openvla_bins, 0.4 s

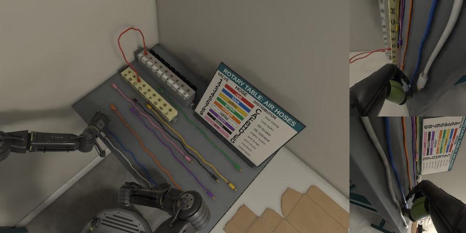R -10 368 956, 53 74 41, 68 -66 31, 10, tips 14 29 125, 15 65 126, 7 43 74, -10 40 66, -21 39 59. L -382 14 1113, -51 -21 84, -74 61 -29, 5, tips 15 -33 124, 16 -62 124, 6 -43 74, -10 -40 66, -21 -39 59. Base. Camera 1034, 1 -42 -91

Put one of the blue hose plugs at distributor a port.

128 128 128 129 128 128 22 128 131 128 128 126 128 128 128 128 128 128 128 128 128 128 128 128 128 128 128 128 32 128 130 129 127 127 129 128 128 128 128 128 128 128 128 128 128 128 128
